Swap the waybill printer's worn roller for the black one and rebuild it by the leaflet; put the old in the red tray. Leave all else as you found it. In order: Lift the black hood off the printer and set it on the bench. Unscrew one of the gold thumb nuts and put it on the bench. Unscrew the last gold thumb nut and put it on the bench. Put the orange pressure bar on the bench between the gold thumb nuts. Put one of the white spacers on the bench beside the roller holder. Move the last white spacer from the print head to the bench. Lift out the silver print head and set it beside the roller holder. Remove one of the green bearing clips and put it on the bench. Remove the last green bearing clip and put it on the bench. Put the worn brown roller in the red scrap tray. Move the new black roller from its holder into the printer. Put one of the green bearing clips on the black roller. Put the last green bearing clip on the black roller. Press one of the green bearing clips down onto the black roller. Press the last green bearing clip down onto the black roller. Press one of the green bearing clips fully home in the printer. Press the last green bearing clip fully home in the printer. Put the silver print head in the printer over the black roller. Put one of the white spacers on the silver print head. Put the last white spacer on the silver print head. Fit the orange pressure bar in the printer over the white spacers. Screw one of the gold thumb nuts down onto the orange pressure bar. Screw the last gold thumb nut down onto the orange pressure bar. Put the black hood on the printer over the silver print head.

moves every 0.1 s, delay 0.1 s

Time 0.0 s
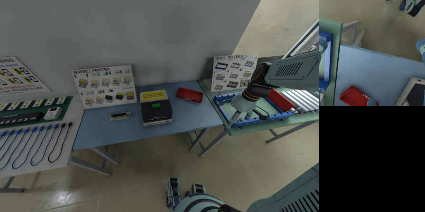C551 R592618323500600500401500510142t500418647i571541647m429541647e560513253

hold
B502502502
B509507509
B517514518
B525522526
B531528532
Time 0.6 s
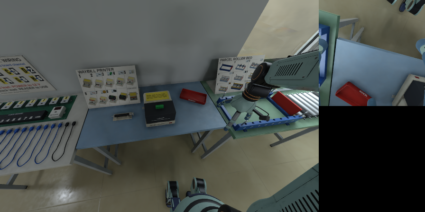C551 R592618323500600500401500510142t500418647i571541647m429541647e560513254

B535531537
B538534540
B539535541
B538534541
B535532538
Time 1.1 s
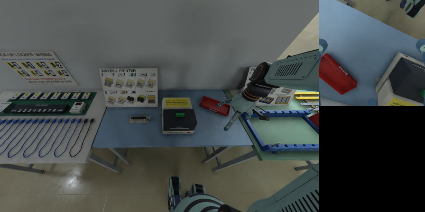C551 R592618323500600500401500510142t500418647i571541647m429541647e560513253

B531528533
B525522526
B518515519
B509508510
hold
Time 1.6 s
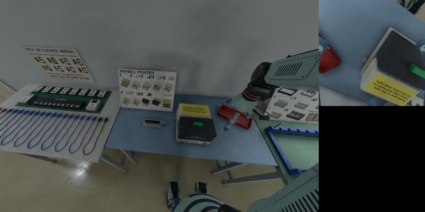C551 R592618323500600500401500510142t500418647i571541647m429541647e561513252

hold
hold
hold
hold
hold
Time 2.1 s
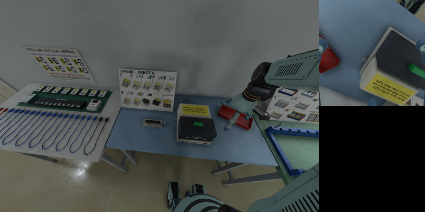C551 R592618323500600500401500510142t500418647i571541647m429541647e560513253

hold
R496500500500512500500t500512500i490494500m510494500
R490500500500525500500
R485500500500538500500t500511499i491495499m509495499
R482501499500547500500t500507499i491495499m509495499
R481501499500551500500t500506500i490495500m510495500
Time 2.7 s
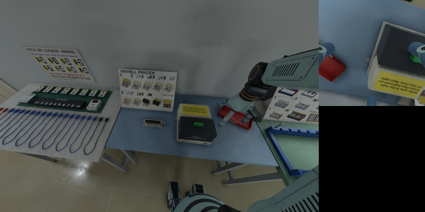C551 R587618323500600500414500551122t500431647i560534647m440534647e559512252

R481500500500553500500t500505500i490494500m510494500
R481500500500553501500t500506500i489494500m511494500
R481500500500552501500t500507500i490494500m510494500
R481500500500552500500t500508500i490494500m510494500
R481500500500552500500t500508500i490494500m510494500
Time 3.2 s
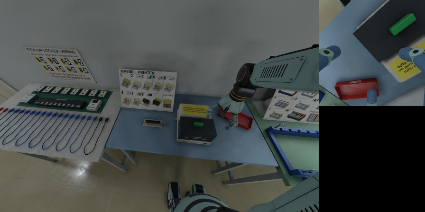C551 R577618323500600500496500600092t500441647i544526647m456526647e556511250

R481501500500552500500t500509500i490494500m510494500
R481501499501553500500t500509500i490494500m510494500
R481500499501553501500t500510500i496498500m504497500
R480500499500553501500t500512500i495497500m504497500
R480500500500552501500t500512500m503498500
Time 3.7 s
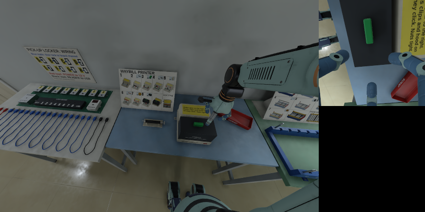C551 R566618323500600500581500558064t500455647i532519647m467518647e555511248

R482500500500549500500t500504499i493496498m508496498
R486500500500539500500t500516495i477487491m524487491
R490500500500527500500t500505499i494497498m506497498
R495500500500514501500t500515497i487492495m513493495
Rt500495503i513507505m487508505
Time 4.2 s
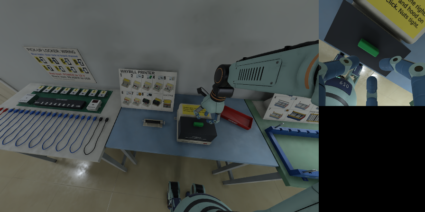C551 R558618323500600500600500491030t500471644i518510642m482510642e554511248

R501500500500501500500m488507504
hold
hold
R497510501
R494521502500501500500t500499500
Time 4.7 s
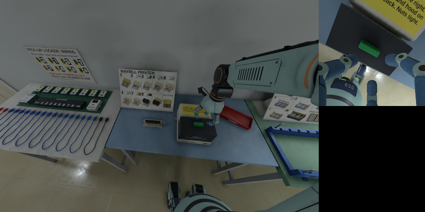C551 R558618323500600500599500489051t500467647i529516647m471517646e554511249

R494530503
R495534503501501500500
R497530502501501500500
R499521501
R500515500
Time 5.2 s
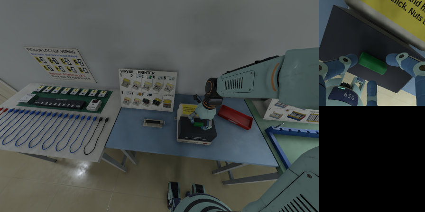C551 R556634324500600500599500487052t500466647i529517647m471517646e554514258

R500510499
R500505500
hold
R500500500
hold
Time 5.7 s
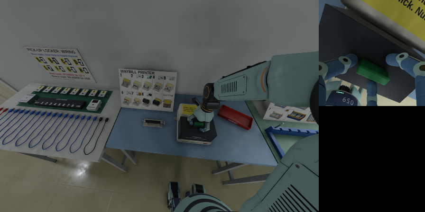C551 R556638324500600500599500487052t500466647i529517647m471517646e554515260

Rt500505500i495497500m504498500
hold
Rt500505500i495497500m504497500
Rt500505500i495497500m504497500
Rt500500499i495497500m504497500
Rt500499500i495497500m504498500
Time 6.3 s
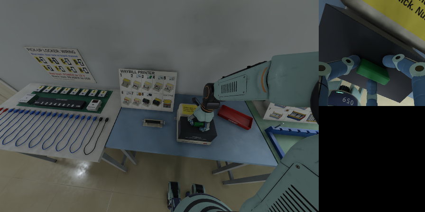C551 R556637324500600500599500487040t500471647i523513647m476514646e554515260

Ri495497499m504498500
Ri495497500m504498500
Rt500501500i495497500m504498500
Ri496498500m504498500
Ri495497500m504498500
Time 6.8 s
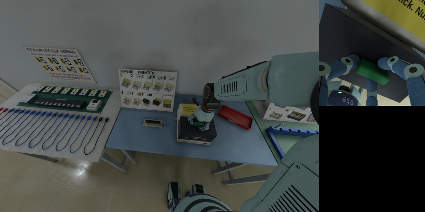C551 R556637324500600500599500487031t500470647i516509647m481511647e554515260

Ri495497500m504498500
Ri495497500m504497500
Rt500502499i498499498m501499499
Rt500514495i485492490m514492491
Rt500525489i473485479m527485481
Rt500531485i466481471m534481473
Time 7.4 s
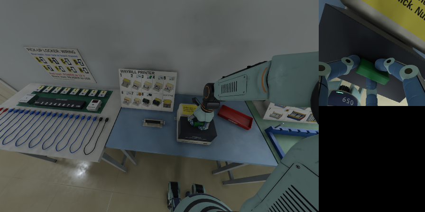C551 R556638324500600500599500487023t500472646i512506646m485508646e554515260

R500497500t500529485m533482474
R501495500
R501493500
R500493500t500522490i472485479m527485481
R500493500t500520491i474486481m525486483
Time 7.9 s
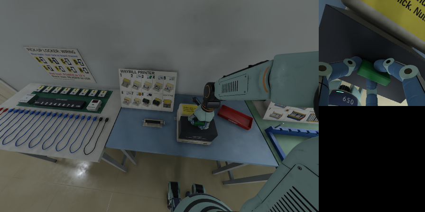C551 R556636324500600500599500487021t500474645i511506646m486508645e554514259

R500492500t500523489i471484477m528485479
Rt500526487i468482473m531483475
Rt500527486i467482472m532482474
R500499500
hold
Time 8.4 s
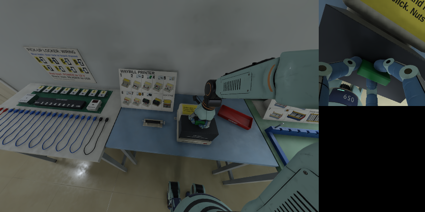C551 R556634324500600500599500487021t500474645i511506646m486508645e554514257

R500497500t500525488i469483475m531484477
R500489500t500522490i472485478m528485480
R500478500t500520491i474486481m526486482
R500469499t500519492i475487483m524487484
R500465499t500518493i476487484m523488485
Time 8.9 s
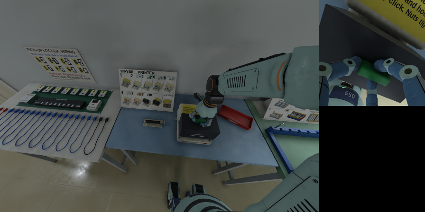C551 R556625324500600501599500487021t500474645i512506646m486508645e554512252

R500466500t500517493i477488484m522489486
R500468502
R501472510t500516493i477489485m521489487
R502476521m521490487
R504480536
